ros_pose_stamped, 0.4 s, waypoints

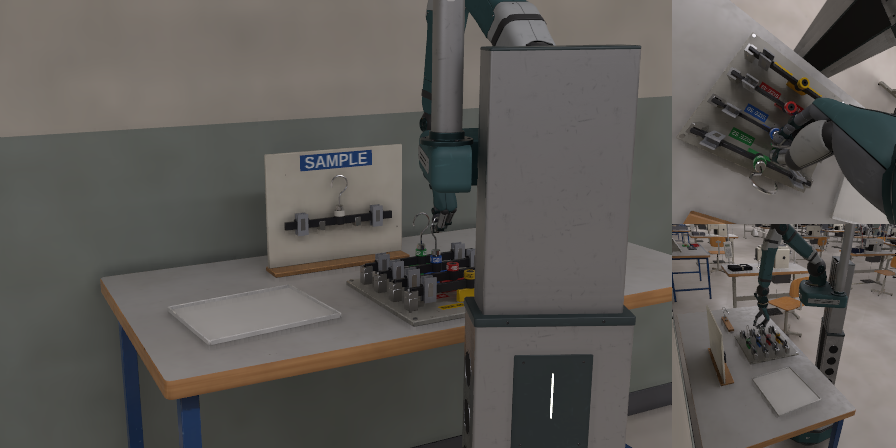R 412 130 154, 58 14 -80, -78 -19 -60, 8, tips 15 34 124, 21 57 126, 4 57 125. Base. Camera -1447 354 593, 97 1 -23, 0 -100 -1
pose: {position: {x: 0.4116, y: 0.1298, z: 0.1544}, orientation: {x: -0.747, y: 0.585, z: -0.195, w: 0.249}}
gripper: {position: 0.0084}
thumb: {thumb_x: 0.0154, thumb_y: 0.0339, thumb_z: 0.1244}
index: {index_x: 0.0213, index_y: 0.0573, index_z: 0.1257}
middle: {middle_x: 0.0040, middle_y: 0.0574, middle_z: 0.1252}
base: {forward: 0.0000, left: 0.0000, turn_left: 0.000}

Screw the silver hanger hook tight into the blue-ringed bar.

pose: {position: {x: 0.4068, y: 0.1280, z: 0.1535}, orientation: {x: -0.652, y: 0.690, z: -0.230, w: 0.217}}
gripper: {position: 0.0000}
thumb: {thumb_x: 0.0153, thumb_y: 0.0394, thumb_z: 0.1226}
index: {index_x: 0.0204, index_y: 0.0511, index_z: 0.1241}
middle: {middle_x: 0.0041, middle_y: 0.0536, middle_z: 0.1244}
base: {forward: -0.0001, left: 0.0000, turn_left: 0.000}
